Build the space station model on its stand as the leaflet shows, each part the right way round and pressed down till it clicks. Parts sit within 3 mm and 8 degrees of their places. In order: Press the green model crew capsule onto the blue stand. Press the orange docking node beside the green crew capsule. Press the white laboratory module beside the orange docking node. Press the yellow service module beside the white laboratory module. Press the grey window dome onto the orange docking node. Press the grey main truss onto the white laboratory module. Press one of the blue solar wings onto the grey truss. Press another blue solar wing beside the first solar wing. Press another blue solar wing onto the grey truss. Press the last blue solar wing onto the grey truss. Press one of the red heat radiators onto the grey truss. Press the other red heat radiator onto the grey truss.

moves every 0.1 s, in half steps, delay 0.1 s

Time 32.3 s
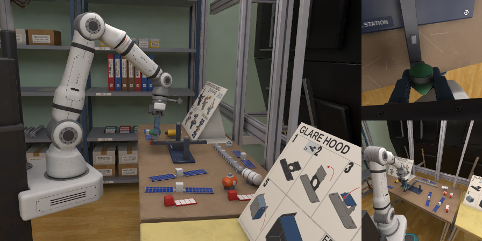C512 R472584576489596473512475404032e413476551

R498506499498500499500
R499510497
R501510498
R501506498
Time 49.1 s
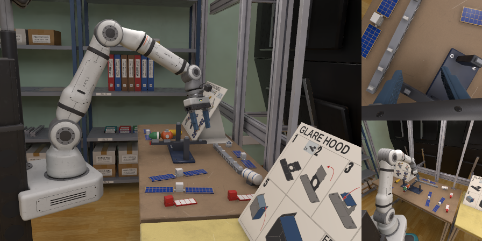C512 R526575563520594472421498438060e435483551

R563498386499514497500
R557498383499510497500
R556500385497508496500
R557500383497506496500
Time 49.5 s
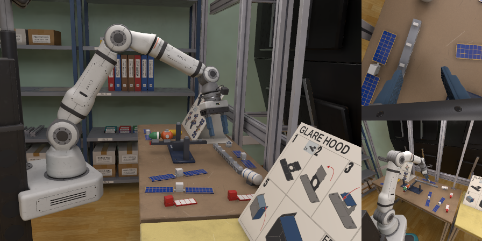C512 R539575539518594470415499447060e444488544

R557498383498506499500
R557498383498506499500
R556506390497506496500
R546532407497506496500
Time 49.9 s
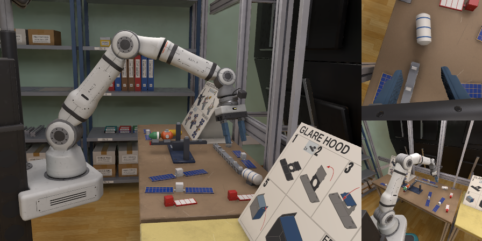C512 R551575515517593468413499451060e454494535

R534558430
R520566463498502499500
R508554488
R500528500
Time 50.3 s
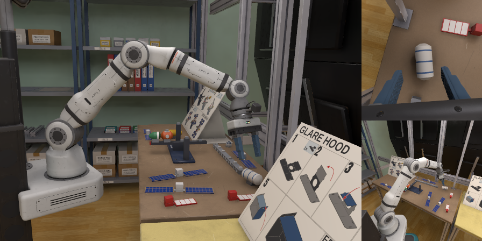C512 R558586502517593467411500454060e461501531

hold
R500500500
hold
R499502497
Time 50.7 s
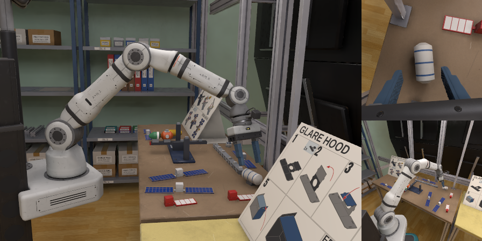C512 R558589502517593466411500454060e461501531

R501516489
R503534481
R504546478502500501500
R505546480
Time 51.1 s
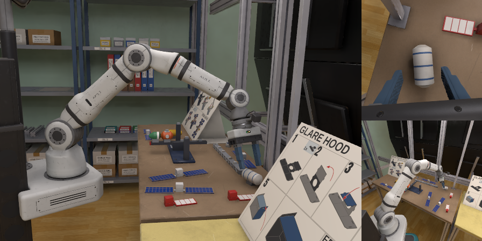C512 R558594499517593467411500454060e463504529

R506540483
R504534487
R502518492
hold
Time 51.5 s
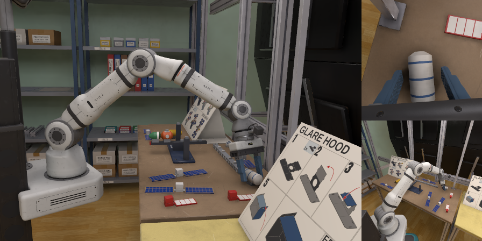C512 R559602496517593467411500454060e466507527

R500500500
hold
R500500500500500500460
R500498500500500500460
R500498500500500500460
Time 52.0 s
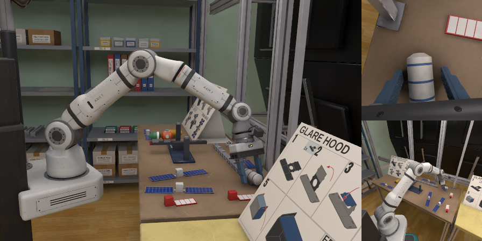C512 R559602496517593467411500454050e466507527

R500500500500500500460
R500500500500500500460
hold
hold
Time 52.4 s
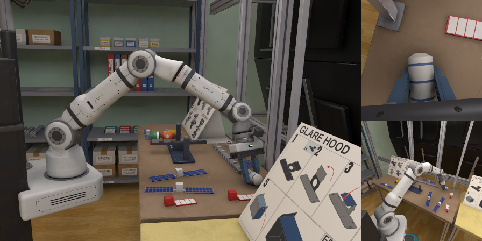C512 R559602496517593467411500454035e466507527

hold
R498470504
R494444513500498500500
R477440551502486501500
R457460592505474504500
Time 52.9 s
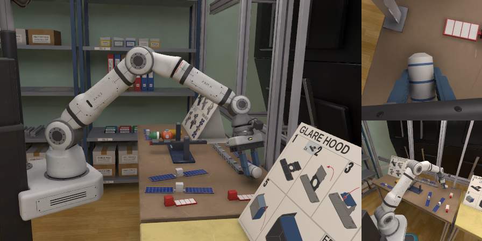C512 R558594498518593468412500452035e464505528

R446476618504468506500
R441484625504464506500
R442490627505464504500
R439488628504464502500
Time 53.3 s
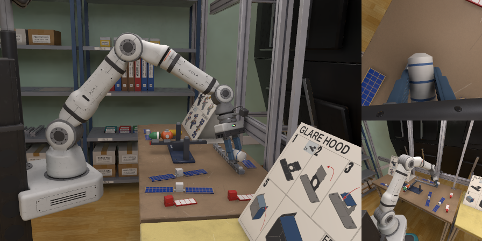C512 R545589526522594476428499430035e450491539

R439488628504462502500
R436488627503460504500
R427488622504456502500
R419486616503450499500
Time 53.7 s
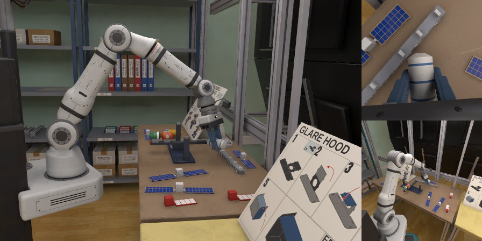C512 R532587553527595484452500412035e437484546

R409482604501444498500
R405482594499440497500
R403482584498440495500
R410486574499444493500
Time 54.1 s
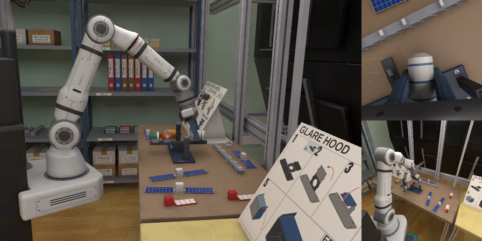C512 R512583573535594497492500400035e419477548

R434502552501458494500
R463518531499476497500
R485518513500488500500
R496508505500496500500
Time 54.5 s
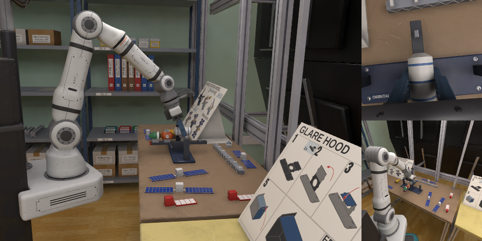C512 R502585580537593504513499401035e413475547

hold
hold
R497504501
R496508500
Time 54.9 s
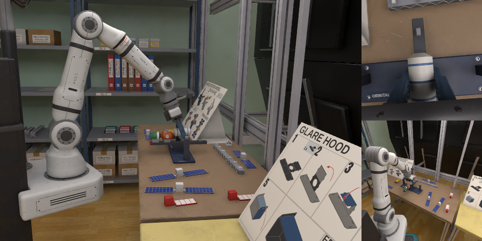C512 R502586580537593504513499401035e413475547

R499508502
R502506501
R503504499
R503504499
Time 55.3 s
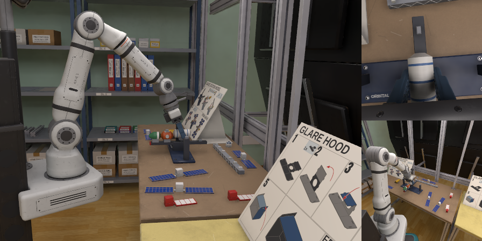C512 R502587580537593504513499401035e414475548

R500506500
R500510500
R500512500
R500514500
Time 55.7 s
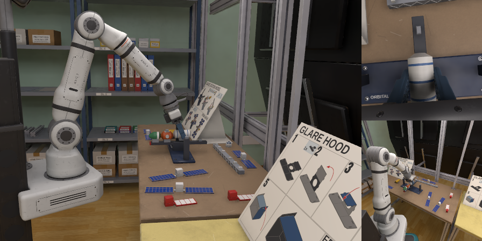C512 R502588580538593504513499401035e415475548

hold
hold
hold
R500516500
R500520500
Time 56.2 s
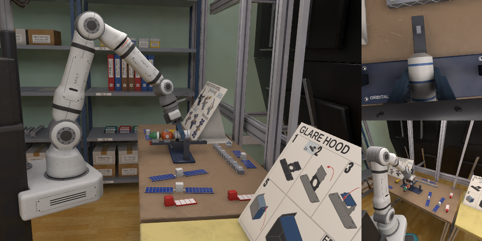C512 R502588580538592504513499401035e415476548

R500524500
R500522500
R500524500499500502500
hold
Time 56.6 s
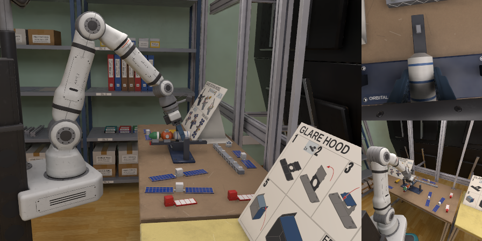C512 R502589580538592505513500401035e416476549

hold
R500516500
R500508500
R500502500
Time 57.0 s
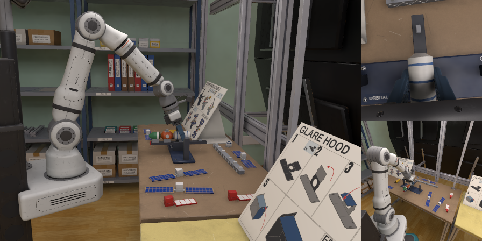C512 R502589580537593504513500401035e415476548

R500498500
hold
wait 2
R500500500500500500518
hold
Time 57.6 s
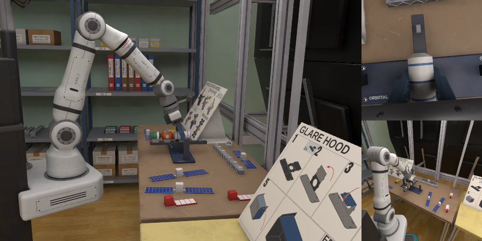C512 R502589580537593504513499401037e415476548

hold
hold
hold
hold
R494474499
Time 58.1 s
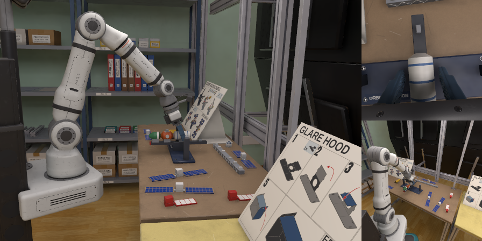C512 R502589580537593504513499401053e415476548

R488446497498496499507
R487426491494482499500
R491426487487468500500
R497442483480452499500
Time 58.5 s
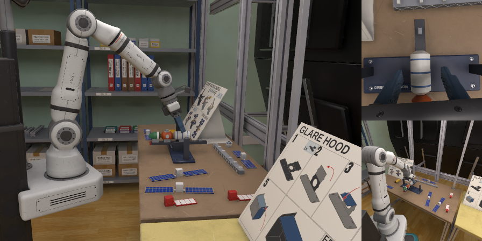C512 R500576579537593505525495403060e406473544

R499464479476442499500
R504476478476438499500
R504480478476438499500
R503478477474438498500
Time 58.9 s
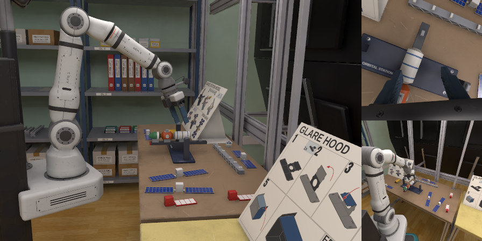C512 R500570575535593505564480425060e402473542

R503478479474438498500
R502480487476436499500
R501482494476436499500
R498484504476436499500
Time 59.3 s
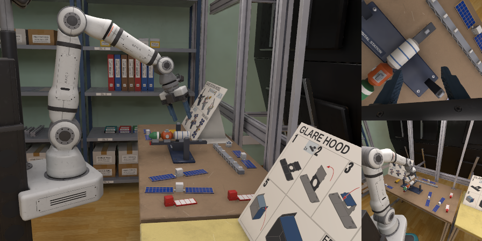C512 R501565572534594505589470467060e401473541

R496486513477438497500
R495488524477438497500
R492490534477436497500
R490492544478436500500
